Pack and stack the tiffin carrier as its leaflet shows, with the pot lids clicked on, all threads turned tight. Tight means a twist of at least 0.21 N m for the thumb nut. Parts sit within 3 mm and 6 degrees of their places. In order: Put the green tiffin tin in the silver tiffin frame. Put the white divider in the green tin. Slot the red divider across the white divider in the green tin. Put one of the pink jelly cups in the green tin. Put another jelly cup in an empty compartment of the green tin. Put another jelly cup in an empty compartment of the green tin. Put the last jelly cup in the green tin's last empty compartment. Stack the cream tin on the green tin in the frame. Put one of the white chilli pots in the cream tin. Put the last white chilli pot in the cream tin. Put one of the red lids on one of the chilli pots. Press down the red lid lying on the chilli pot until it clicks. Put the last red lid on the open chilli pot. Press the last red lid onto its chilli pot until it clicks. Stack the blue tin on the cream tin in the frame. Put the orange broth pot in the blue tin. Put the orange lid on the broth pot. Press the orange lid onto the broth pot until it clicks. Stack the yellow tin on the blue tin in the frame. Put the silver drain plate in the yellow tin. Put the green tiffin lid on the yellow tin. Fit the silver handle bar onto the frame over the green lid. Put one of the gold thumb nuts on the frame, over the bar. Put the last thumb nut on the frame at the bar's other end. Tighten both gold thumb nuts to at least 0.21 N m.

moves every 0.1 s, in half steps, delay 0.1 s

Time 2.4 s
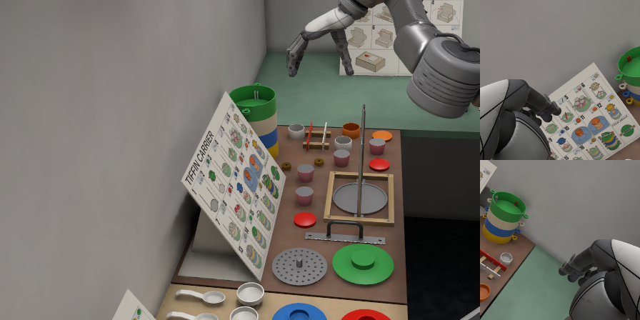C532 R608644676500600500402500521104t509490633i525612635m507613635r489613631e722585672 L538644558500600500598500479104t509510633i525388635m506387635r489387631e578610465

R497504500498498501500e491522520
R490508498496494501500e485540538
R481514495496492501500e477556550
R471522490496490501500e466570559
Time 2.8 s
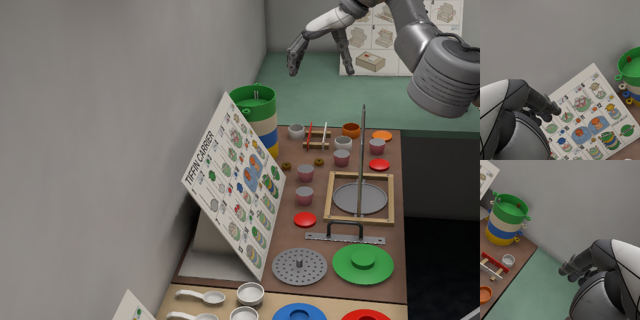C532 R605646676499600497402500517104t509490633i525612635m507613635r489613631e720592678 L539643559500600500598500479104t509510633i525388635m506387635r489387631e578610466

R462526482496486501500e452586565
R453528474496484501500e435594566
R444528463497482500500e417598560
R435526450498478501500e401596550
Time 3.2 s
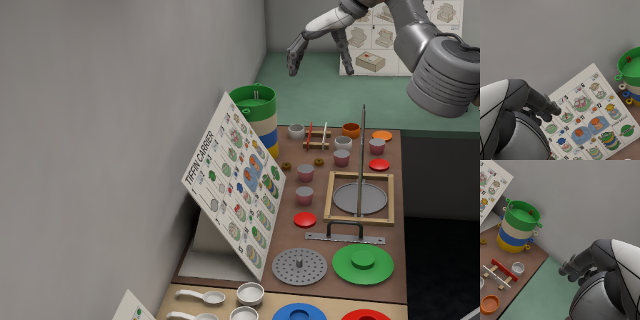C532 R595652671500600494400500506104t509490633i525612635m507613635r489613631e707610691 L539643559500600500598500479104t509510633i525388635m506387635r489387631e578610465

R431524438501478502500e391592538
R430516431503478500500e385582524
R435510424504478502500e383564508
R442506423507480502500
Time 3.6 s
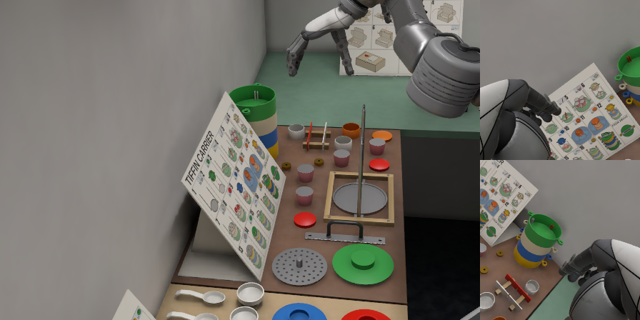C532 R580657657501600495401500489104t509490633i525612635m507613635r489613631e684627697 L539644559500600500598500479104t509510633i525388635m506387635r489387631e578610465

R452502428507482502500
R463498440504486502500 L503498497
R475496453504490502500
R487496472504494502500
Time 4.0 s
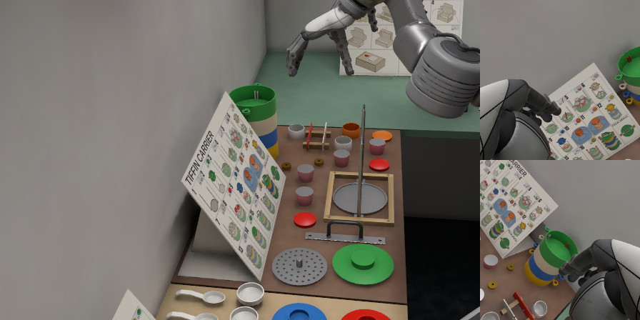C532 R570657645501600500402500479104t509490633i525612635m507613635r489613631e668633695 L539644559500600500598500479104t509510633i525388635m506387635r489387631e578610465

R497498490501496502500
hold
hold
hold
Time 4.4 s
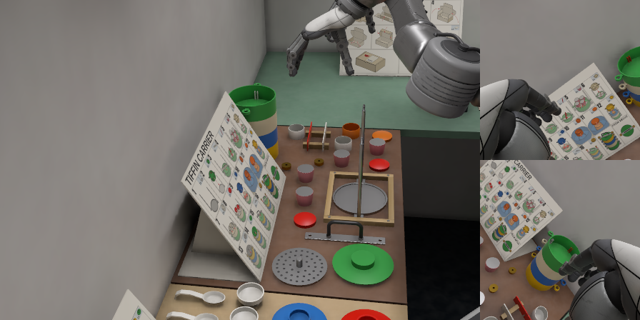C532 R570657644500600500403500477104t509490633i525612635m507613635r489613631e667633695 L539643559500600500598500479104t509510633i525388635m506387635r489387631e578610465

R502496496
hold
R493500495t500503501i500497501m500497500r500497500
R479506494t501507501i500493501m500493500r500493500
R460512489500498500500t502510500i500490500m500490500r500490500
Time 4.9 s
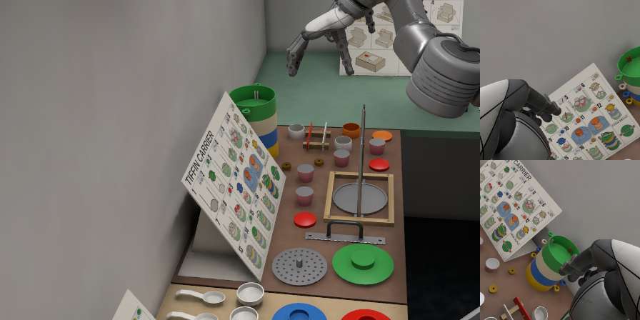C532 R569657644500600500403500477104t509490633i525612635m507612635r489613631e666634694 L539643559500600500598500479104t509510633i525388635m506387635r489387631e578610465

R440518484500496500500t502510500i500490500m500489500r500489500
R425524481500494500500t502509499i500491499m500489500r500489500
R414528480501494502500t501509500i500491500m500489500r500489500
R407530478501494502500t500504500i500499500m500499500r500495500
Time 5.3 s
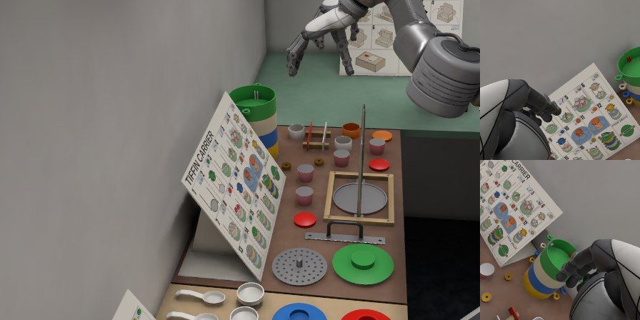C532 R554662641501600500404501474077t511504634i525597636m506597635r489598631e649640689 L539644559500600500598500479104t509510633i525388635m506387635r489387631e578610465

R407532478501492502500t501518500i500491500m500495500r500495500
R408532480500492503500t500502500i500498500m500498500r500498500
R408534480501492504500t500501500i500496500m500495500
R408536480501492504500t499495500m500498500
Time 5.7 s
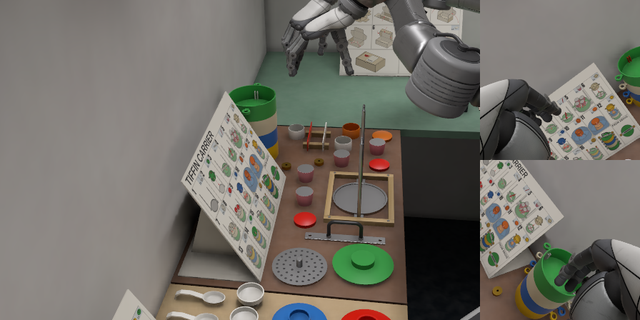C532 R534669637501600499405501468061t513515634i525591636m506592635r489592631e633646678 L539643559500600500598500479104t509510633i525388635m506387635r489387631e578610465

R408534480500492503500
R409534481501492502500
R409534481503494503500
R417534480501494504500
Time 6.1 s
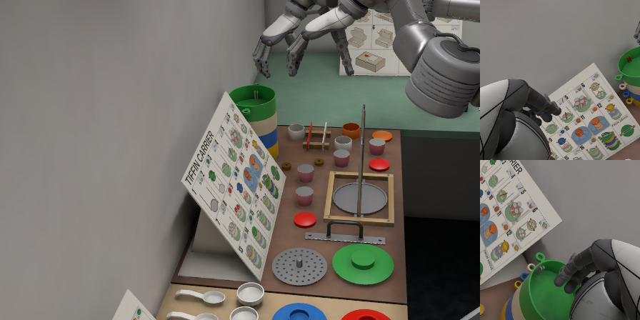C532 R514678634502600499407501462064t512511634i525591636m506591635r489592631e617648663 L539643559500600500598500479104t509510633i525388635m506387635r489387631e578610465

R429532483501496504500
R453530490503498503500
R479528497
R494518499501500504500
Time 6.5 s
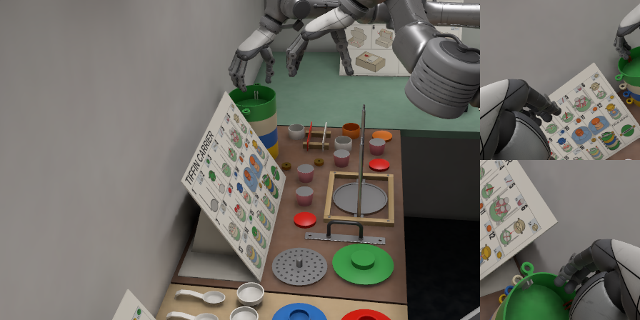C532 R500685631502600500409501460064t512511634i525591636m506591635r489592631e608649651 L538644558500600500598500479104t509510633i525388635m506387635r489387631e578610465

R503508500
hold
hold
hold
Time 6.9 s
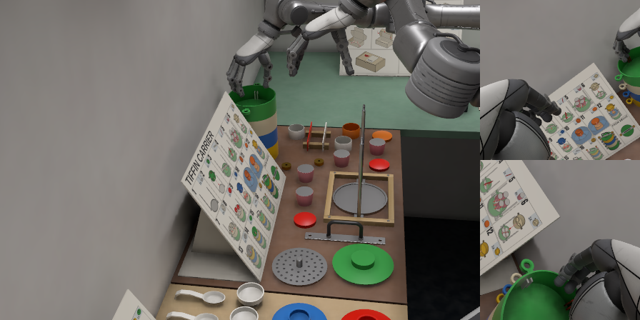C532 R500687631500600500409500460064t512511634i525591636m506591635r489592631e609650652 L539643559500600500598500479104t509510633i525388635m506387635r489387631e578610465

hold
hold
R506496498
hold
hold
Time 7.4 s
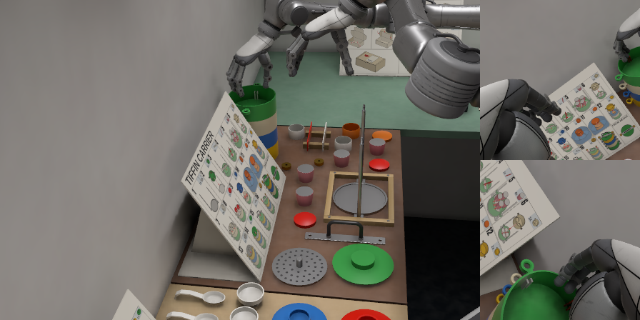C532 R500687631500600500409500460064t512511634i525591636m506591635r489592631e609650652 L539643558500600500598500479104t509510633i525388635m506387635r489387631e578610465

R504498499
hold
R503500500t500498500i500502500m500502500r500502500
R502514499t499494500i500506500m500506500r500505500
R503528497502498499500t499491500i500509500m500509500r500509500e495506488
R503538497t498490500i500510500m500511500r500510500
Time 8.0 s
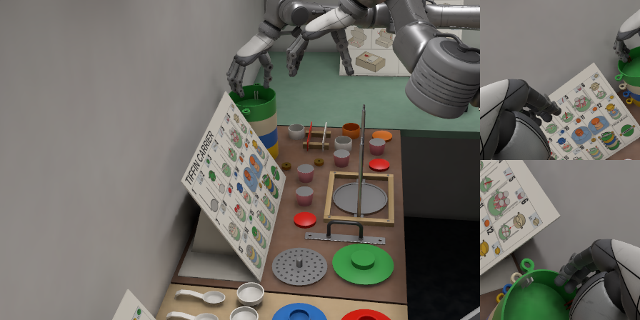C532 R500689631500600500409500459071t512508634i525595636m506595635r489595631e609651652 L539643558500600500598500479104t509510633i525388635m506387635r489387631e578610465

R503536500t498489500i500511500m500511500r500511500
R504534499t498489500i500510500m500511500r500510500
R504528499t499490499i500508500m500510500r500509500
R504524499t498488497i500505499m500512499
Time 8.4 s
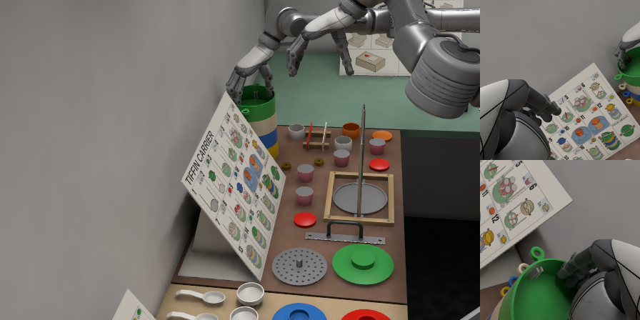C532 R500696631500600500409500459090t510500636i525609636m507604636r489608632e609654652 L539643558500600500598500479104t509510633i525388635m506387635r489387631e578610465

R504522499t498485495m500512498r499506499
R503514500t498482495m500512498r499507499
R506508501t497479494m500513498
R508506501t497476493m500514497r498508498
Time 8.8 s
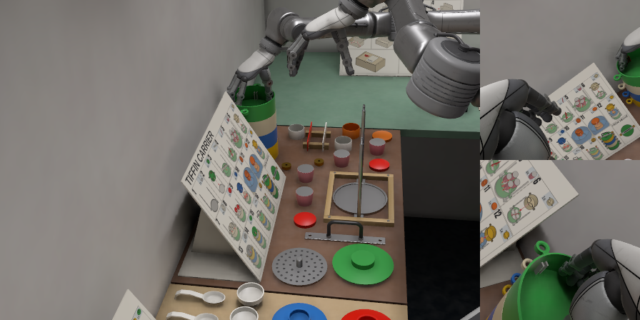C532 R500698631500600500409500459090t511503636i525612635m507606637r490609632e610655652 L539643558500600500598500479104t509510633i525388635m506387635r489387631e578610465

Rt497474491m500514496r498507498
R507504502t496471490m500514496r498508497
R510504502t496469489m500516496
Rt496468488m500518496r497509497
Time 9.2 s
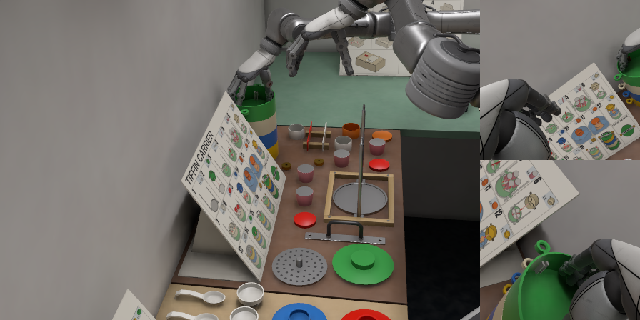C532 R500699631499600500409499459091t511502636i525612635m506607637r490610633e611656653 L539644558500600500598500479104t509510633i525388635m506387635r489387631e578610465

R508504501t496467487m500519495r497510497
Rt496466486m500520494r497511496
Rt496465486m500520494r497511496
R506502501t495463485m500521494r497512496
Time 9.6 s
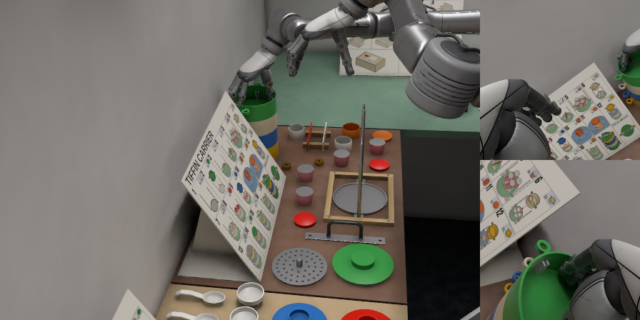C532 R501699631499600500409499459092t511503636i525612635m506608636r489610632e611656654 L539643558500600500598500479104t509510633i525388635m506387635r489387631e578610465

Rt495461483
Rt495460483m501521493r496512496
R504500499m501522493r496512496
R506488501
R509472498m501523493r496513496
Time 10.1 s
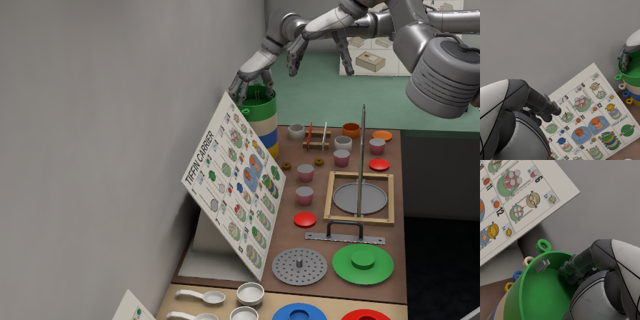C532 R502699632500600500409500459091t511504636i525612635m506609636r489612632e611656654 L539643559500600500598500479104t509510633i525388635m506387635r489387631e578610465

R521454485500500500500m501523492
R540446473m501523492
R562448459t495458483m501524492r495512495
R576454448t495458482r495512495
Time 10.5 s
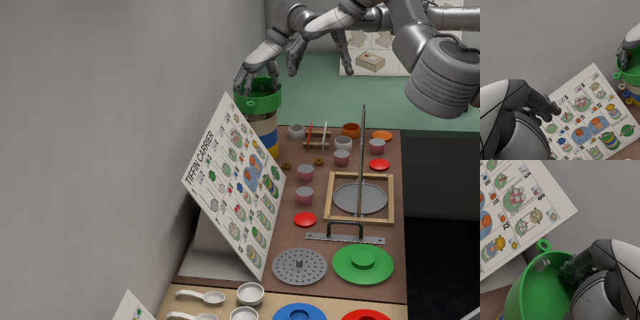C532 R509689626500600501409500459091t511504636i525612635m506610636r489612632e615654661 L539643558500600500598500479104t509510633i525388635m506387635r489387631e578610465

R583462440m501525491e532496539
R586468437r495513495e527494532
R584474436t495457481m502526491r495514495e524496527
R583474434
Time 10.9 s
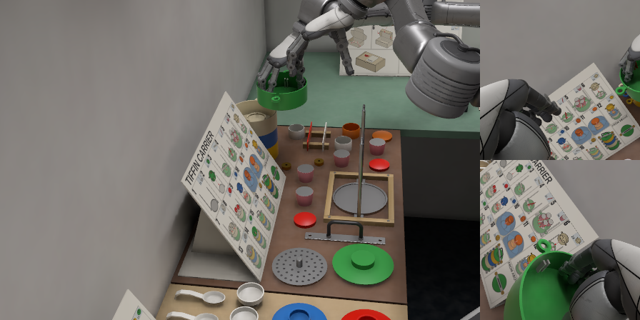C532 R526683613499600501409500459091t511504636i525612635m506610636r489612632e623653669 L539643559500600500598500479104t509510633i525388635m506387635r489387631e578610465

R583472431t495456480m502526490
R582472430m502527490
R581472428
R577472427r494514495
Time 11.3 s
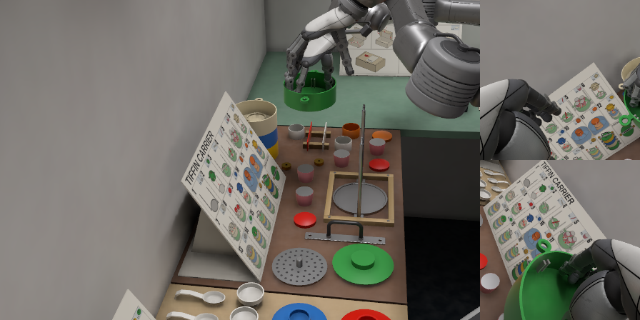C532 R543677599499600500409500459091t511504636i525612635m506610636r489612632e625652671 L539643559500600500598500479104t509510633i525388635m506387635r489387631e578610465

R574470423m503528489r494515495
R572468420
R566470417m503528489
R562476415t495456481
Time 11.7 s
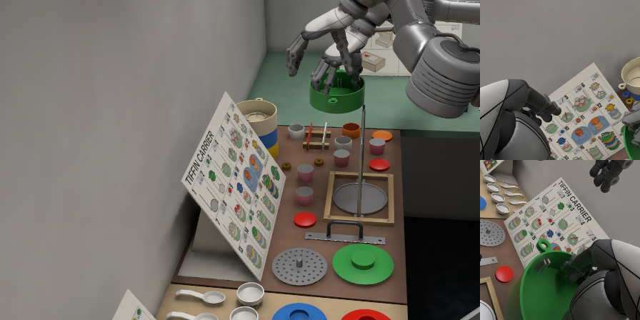C532 R558671582500600500409500459091t511505637i525612635m506612635r489614632e621650667 L539643559500600500598500479104t509510633i525388635m506387635r489387631e578610465

R553490426
R541512440r494512495
R528536456
R520554471r494511495
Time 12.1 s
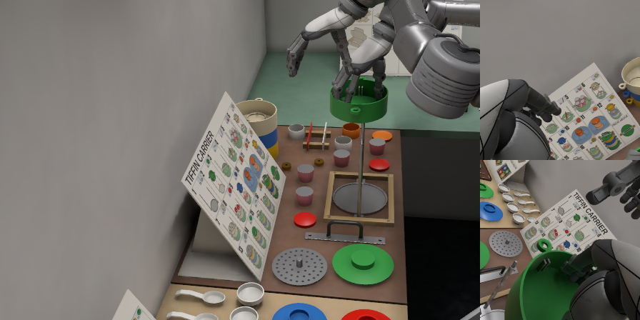C532 R566674569500600501409500459090t511506637i525612635m506612635r489614631e615652660 L539643558500600500598500479104t509510633i525388635m506387635r489387631e578610465

R513552487m503528490
R506540495
R503522500
Rt494454480r494511496
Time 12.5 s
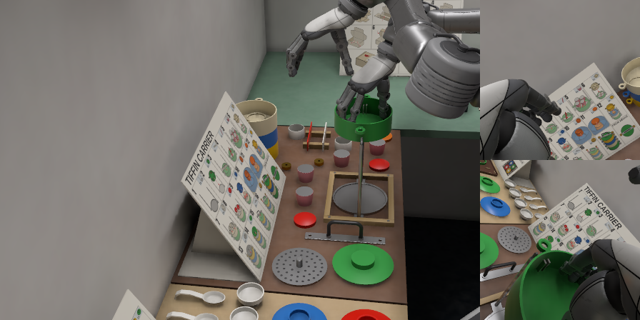C532 R568683567500600500409500459091t511506637i525612635m506613636r489614631e616658660 L539643558500600500598500479104t509510633i525388635m506387635r489387631e578610465

Rm504527490
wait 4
R500496500m504527489
hold
Rr493511496
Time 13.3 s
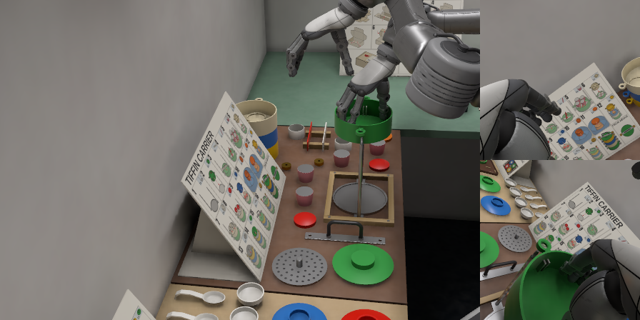C532 R567683567500600500409500459091t511505637i525612635m506612636r489613631e616658660 L539643558500600500598500479104t509510633i525388635m506387635r489387631e578610465

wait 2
R504500499500496500500
R503502500498494501500
R503502500498494501500
R503504500500494500500
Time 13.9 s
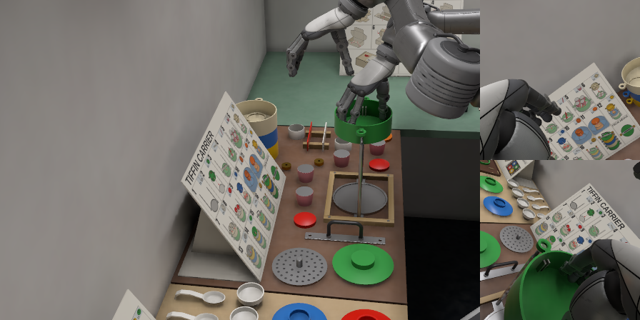C532 R567684567500600500410500456091t511505637i525612635m506612636r489613631e616659660 L539643558500600500598500479104t509510633i525388635m506387635r489387631e578610465

R503510500500496500500
R502518499
R502522499
R503526500
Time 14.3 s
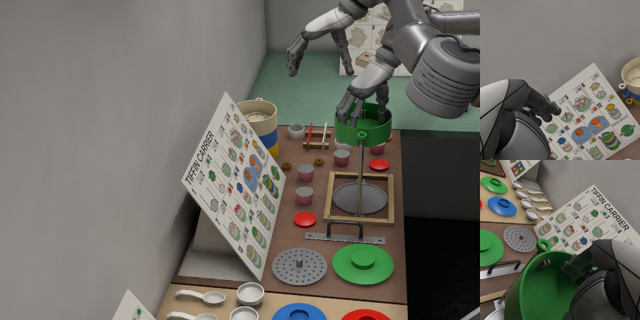C532 R567687567500600500411500454091t511505637i525612635m506612636r489613631e617661661 L539643558500600500598500479104t509510633i525388635m506387635r489387631e578610465

R503536500
R503550500m504527489
R502564499e514540501
R502576499
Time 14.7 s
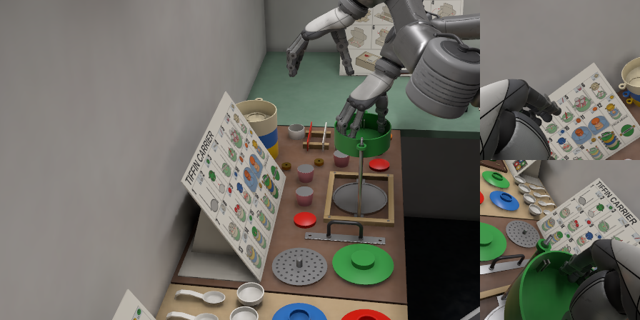C532 R567696567500600500411500454091t511505637i525612635m506612636r489613631e620668661 L539643558500600500598500479104t509510633i525388635m506387635r489387631e578610465

R503582500
R503582500
R503582500
R503580500
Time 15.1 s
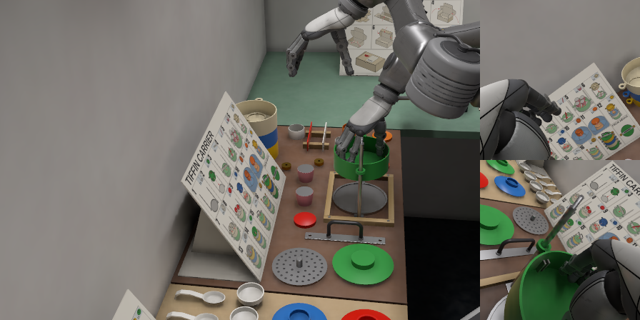C532 R567714568500600500411500454091t511505637i525612635m506611636r489613631e624680660 L539643558500600500598500479104t509510633i525388635m506387635r489387631e578610465

R502578499
R502570499m504528489
R503554500r492512496
R503536500e509516498
